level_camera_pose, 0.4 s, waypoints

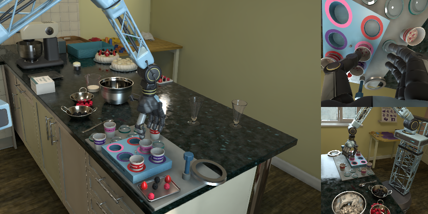R -19 652 1207, 3 100 3, 54 -4 84, 73, tips 0 -49 176, 30 46 178, 0 47 178, -30 46 178. Camera 782, 2 41 91, 100 -5 0
R495663552503600503554496584073t500500500i500500500m500500500r500500500

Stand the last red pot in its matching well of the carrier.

R502668587503600502568496573073t500499500
